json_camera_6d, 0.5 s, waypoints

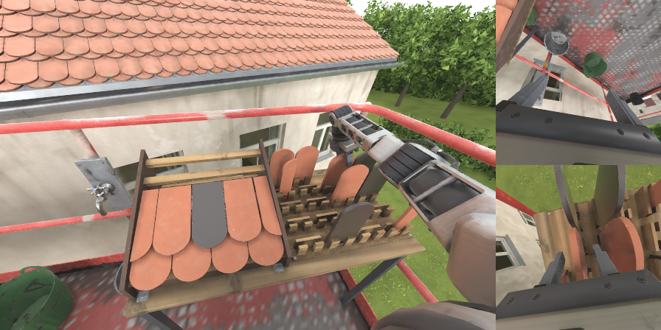R 402 -24 691, 40 68 61, 18 60 -78, 52. L -512 110 170, -33 62 71, -74 29 -60, 110. Base. Head -21 37. Camera 592, 0 -80 -61
{"right": {"position": [0.402, -0.024, 0.691], "rotation": [0.897, -0.426, -0.116, 0.182, 0.596, -0.782], "gripper": 0.052}, "left": {"position": [-0.512, 0.110, 0.170], "rotation": [0.583, 0.725, -0.367, -0.741, 0.291, -0.605], "gripper": 0.110}, "base": [0.000, 0.000, 0.000], "head": [-0.359, 0.651]}

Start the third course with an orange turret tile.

{"right": {"position": [0.402, -0.025, 0.691], "rotation": [0.897, -0.426, -0.116, 0.181, 0.596, -0.782], "gripper": 0.011}, "left": {"position": [-0.511, 0.109, 0.169], "rotation": [0.583, 0.725, -0.367, -0.741, 0.291, -0.605], "gripper": 0.110}, "base": [0.000, 0.000, 0.000], "head": [-0.358, 0.651]}
